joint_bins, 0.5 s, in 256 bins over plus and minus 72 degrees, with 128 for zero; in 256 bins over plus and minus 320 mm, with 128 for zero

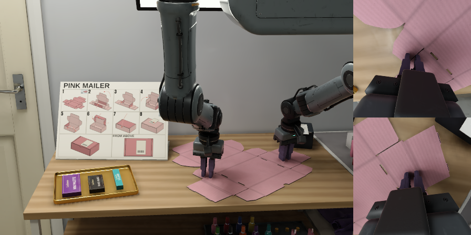R joints 23 4 -22 44 -12 -51 10, 547 -178 18, 22 0 -97, 34 -94 7, 14. L joints 4 0 -21 68 0 -66 1, 427 126 16, 9 0 -100, -33 -94 -3, 15. Torso joints 742. Base. Camera -871 299 655, 95 -5 -32, -5 -100 0

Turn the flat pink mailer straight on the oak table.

123 129 133 136 122 117 130 39 133 127 132 122 125 128 126 39 128 128 128 128
